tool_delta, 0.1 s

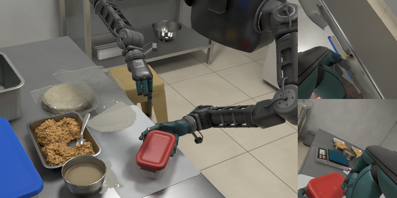R 33 729 1121, 19 92 -35, 18 -39 -90, 0, tips 21 44 80, 17 47 124, 6 44 75, -10 40 67. L 79 871 1040, -30 7 -95, 95 1 -30, 73, tips 18 -8 127, 25 -96 126, 2 -97 130, -13 -116 119. Camera 918, 3 54 84, 100 -5 0

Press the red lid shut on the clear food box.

R497489492500499501500t501501500i500501501m500500499r500500500 L500500501500500500485t498466497i499520502m499514500r500500500
